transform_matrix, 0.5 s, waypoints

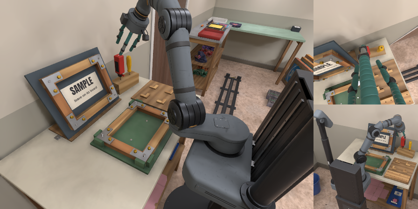R 659 -217 266, 53 -5 -84, 32 -91 25, 74. Base. Camera 124 487 582, 32 -72 -62, -89 -46 7
matrix: 0.785 0.317 0.533 0.659 0.403 -0.914 -0.050 -0.217 0.471 0.254 -0.845 0.266; gripper: 0.074
base: 0.000 0.000 0.000

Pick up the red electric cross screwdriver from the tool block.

matrix: 0.778 0.317 0.542 0.671 0.411 -0.910 -0.058 -0.218 0.475 0.267 -0.838 0.253
